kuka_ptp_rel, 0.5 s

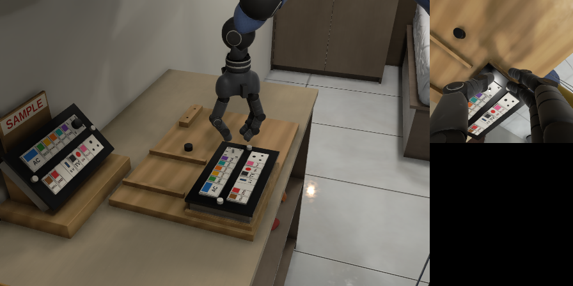R joints 133 24 -127 110 -61 31 -38, 714 -98 105, -1 0 -100, -87 -48 1, 26, tips 0 -26 178, 15 23 178, -15 22 178. Torso joints 467. Base. Camera 587 876 697, 16 -83 -54, -98 -18 -1

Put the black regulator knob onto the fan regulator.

PTP_REL {A1 -5.51, A2 -3.49, A3 -0.97, A4 -17.06, A5 -4.30, A6 2.91, A7 -13.01}
GRIP(23.9)
